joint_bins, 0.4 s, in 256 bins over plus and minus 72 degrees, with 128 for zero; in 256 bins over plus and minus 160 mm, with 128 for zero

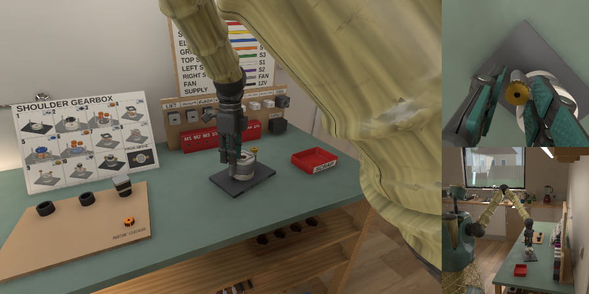R joints 138 13 -84 126 -125 52 -87, 209 -711 930, 0 1 -100, -61 -79 0, 31. Torso joints 524. Camera 365 -162 1263, -20 -86 -47, -97 24 -3

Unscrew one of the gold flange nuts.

110 127 121 128 142 144 201 71 128
